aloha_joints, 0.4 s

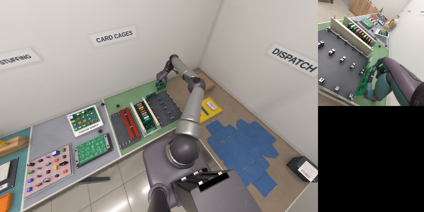R joints 39 87 73 36 -37 91 -105, 650 -130 126, 0 2 -100, -15 99 2, 21, tips 17 21 107, 17 71 108, 6 44 67, -10 40 60, -21 40 54. Torso joints 807. Base. Camera 10 128 824, 52 -19 -84, -34 -94 0
[0.677, 1.527, 1.269, 0.633, -0.651, 1.588, -1.837, 0.22, 0.017, 0.021, 0.107, 0.017, 0.071, 0.108, 0.006, 0.044, 0.067, -0.010, 0.040, 0.060, -0.021, 0.040, 0.054, 0.807, 0.000, 0.000, 0.000]

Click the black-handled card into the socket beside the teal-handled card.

[0.924, 1.369, 1.318, 1.233, -0.616, 1.369, -1.594, 0.07, 0.017, 0.028, 0.105, 0.018, 0.064, 0.105, 0.007, 0.044, 0.063, -0.010, 0.041, 0.057, -0.021, 0.040, 0.052, 0.807, 0.000, 0.000, 0.000]
